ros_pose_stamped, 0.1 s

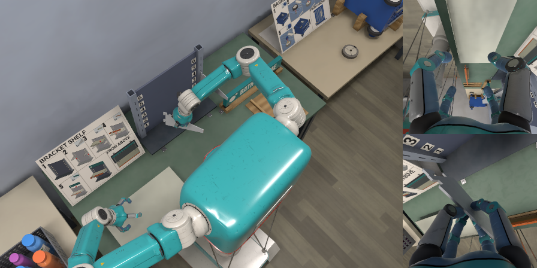R 434 -98 243, 20 13 -97, -95 -20 -22, 0, tips 0 -3 121, 11 0 122, 0 4 122, -6 0 123. L 285 330 258, -5 -49 -87, 77 53 -35, 80, tips 0 47 124, 47 0 123, 0 -47 123, -47 0 123. Base. Camera -205 453 1788, 31 -34 -89, -73 -69 1
right_pose: {position: {x: 0.4336, y: -0.0985, z: 0.2428}, orientation: {x: -0.774, y: 0.621, z: -0.038, w: 0.114}}
right_gripper: {position: 0.0000}
right_thumb: {thumb_x: 0.0000, thumb_y: -0.0030, thumb_z: 0.1207}
right_index: {index_x: 0.0107, index_y: 0.0000, index_z: 0.1216}
right_middle: {middle_x: 0.0000, middle_y: 0.0039, middle_z: 0.1217}
right_ring: {ring_x: -0.0061, ring_y: 0.0000, ring_z: 0.1225}
left_pose: {position: {x: 0.2847, y: 0.3299, z: 0.2576}, orientation: {x: 0.420, y: 0.871, z: -0.241, w: 0.088}}
left_gripper: {position: 0.0799}
left_thumb: {thumb_x: 0.0000, thumb_y: 0.0467, thumb_z: 0.1236}
left_index: {index_x: 0.0467, index_y: 0.0000, index_z: 0.1232}
left_middle: {middle_x: 0.0000, middle_y: -0.0466, middle_z: 0.1232}
left_ring: {ring_x: -0.0467, ring_y: 0.0000, ring_z: 0.1232}
base: {forward: 0.0000, left: 0.0000, turn_left: 0.000}

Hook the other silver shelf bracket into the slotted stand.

right_pose: {position: {x: 0.4549, y: -0.0512, z: 0.2334}, orientation: {x: -0.723, y: 0.680, z: -0.081, w: 0.088}}
right_thumb: {thumb_x: 0.0000, thumb_y: 0.0242, thumb_z: 0.0945}
right_index: {index_x: -0.0279, index_y: 0.0000, index_z: 0.0818}
right_middle: {middle_x: 0.0000, middle_y: -0.0340, middle_z: 0.0778}
right_ring: {ring_x: 0.0327, ring_y: 0.0000, ring_z: 0.0768}
left_pose: {position: {x: 0.2842, y: 0.3298, z: 0.2577}, orientation: {x: 0.420, y: 0.870, z: -0.242, w: 0.088}}
left_gripper: {position: 0.0802}
left_thumb: {thumb_x: 0.0000, thumb_y: 0.0465, thumb_z: 0.1236}
left_index: {index_x: 0.0470, index_y: 0.0000, index_z: 0.1232}
left_middle: {middle_x: 0.0000, middle_y: -0.0470, middle_z: 0.1232}
left_ring: {ring_x: -0.0470, ring_y: 0.0000, ring_z: 0.1232}
base: {forward: 0.0001, left: 0.0000, turn_left: 0.000}
